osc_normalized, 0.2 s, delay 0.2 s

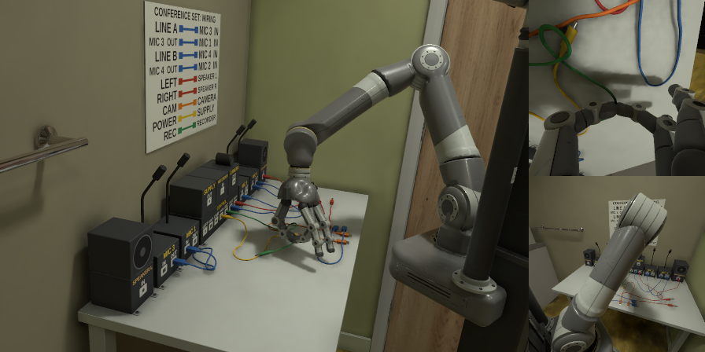R 369 293 42, -19 13 -97, -95 -27 15, 0, tips 0 -12 158, 30 94 177, 0 7 161, -30 94 176. Camera -430 1059 574, 74 -60 -30, -61 -79 7

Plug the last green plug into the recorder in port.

[0.011, -0.042, -0.070, 0.007, -0.035, -0.007, 1.00, 0.000, -0.015, 0.010, 0.000, -0.007, 0.003, 0.000, 0.022, 0.019, 0.000, -0.007, 0.000]
